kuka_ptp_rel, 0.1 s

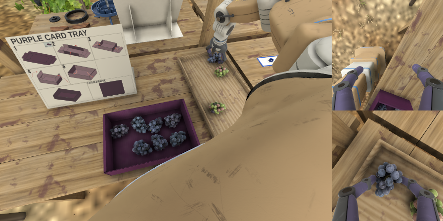R joints 84 59 -120 52 -51 -1 -95, 398 -684 34, 12 -33 -94, -99 -9 -10, 50, tips 0 -33 146, 0 34 147. L joints 125 51 -122 131 -73 13 -13, 301 321 191, 0 0 -100, 100 2 0, 111, tips 0 64 146, 0 -63 147. Torso joints 551. Base. Head -40 59. Camera 70 -45 584, 38 -33 -86, -65 -76 0

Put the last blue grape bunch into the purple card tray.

R: PTP_REL {A1 4.30, A2 1.67, A3 0.79, A4 3.94, A5 -4.64, A6 -2.34, A7 1.07}
R: GRIP(35.7)
L: GRIP(111.0)
